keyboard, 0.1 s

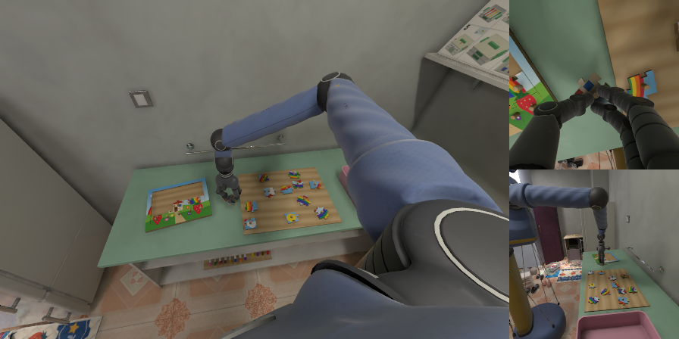R -130 823 607, -1 100 0, 98 1 -20, 0, tips 0 -11 176, 15 13 179, -15 5 175. Base. Head -31 45. Camera 901, 0 71 70, 100 0 0

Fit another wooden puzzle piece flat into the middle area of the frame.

> a25 s1 e8
